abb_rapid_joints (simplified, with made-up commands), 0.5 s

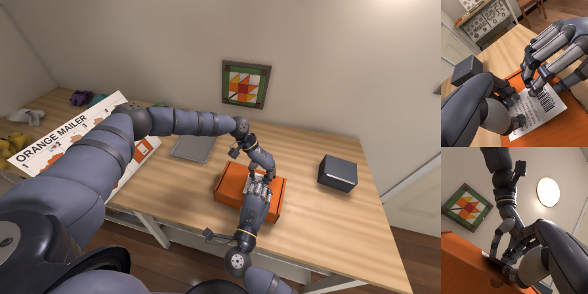R joints 11 12 -74 98 -86 -75 92, 451 35 113, 89 -2 -46, 46 -1 89, 34, tips 15 19 123, 21 69 125, 4 68 125, -12 68 122, -27 71 109. L joints 77 27 -100 78 119 -50 -53, 514 30 92, -13 -1 -99, 0 100 -1, 25, tips 15 -28 125, 22 -70 126, 4 -64 124, -13 -67 122, -27 -70 110. Torso joints 768. Base. Camera 120 30 660, 64 25 -73, 37 -93 0
T_ROB_R: MoveAbsJ [11.2,11.6,-73.5,98.0,-85.5,-74.6,92.4], v10, fine, tool0;
T_ROB_R: g_MoveTo 34.2;
T_ROB_R: Set_thumb [14.9,19.1,123.4];
T_ROB_R: Set_index [21.0,68.6,125.4];
T_ROB_R: Set_middle [4.3,67.9,125.0];
T_ROB_R: Set_ring [-12.4,68.4,121.8];
T_ROB_R: Set_little [-27.2,70.7,108.9];
T_ROB_L: MoveAbsJ [77.4,27.4,-100.4,77.9,118.5,-49.8,-53.5], v10, fine, tool0;
T_ROB_L: g_MoveTo 24.9;
T_ROB_L: Set_thumb [15.3,-27.6,124.6];
T_ROB_L: Set_index [21.5,-70.4,126.1];
T_ROB_L: Set_middle [4.1,-64.4,124.4];
T_ROB_L: Set_ring [-12.6,-66.8,121.7];
T_ROB_L: Set_little [-27.5,-69.5,109.6];
Set_torso [768.4];
Set_base [0.0,0.0,0.0];

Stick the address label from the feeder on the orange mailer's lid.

T_ROB_R: MoveAbsJ [7.5,12.5,-75.2,103.1,-86.9,-76.3,89.1], v80, fine, tool0;
T_ROB_R: g_MoveTo 41.4;
T_ROB_R: Set_thumb [14.9,16.0,124.3];
T_ROB_R: Set_index [21.0,74.3,125.4];
T_ROB_R: Set_middle [4.2,74.4,125.1];
T_ROB_R: Set_ring [-12.4,75.0,121.8];
T_ROB_R: Set_little [-27.1,76.7,109.0];
T_ROB_L: MoveAbsJ [76.1,26.4,-100.9,75.9,118.7,-50.5,-54.4], v20, fine, tool0;
T_ROB_L: g_MoveTo 30.7;
T_ROB_L: Set_thumb [13.4,-26.4,124.6];
T_ROB_L: Set_index [20.7,-67.2,125.1];
T_ROB_L: Set_middle [3.2,-75.4,129.4];
T_ROB_L: Set_ring [-12.5,-69.7,123.0];
T_ROB_L: Set_little [-27.5,-69.4,109.6];
Set_torso [767.4];
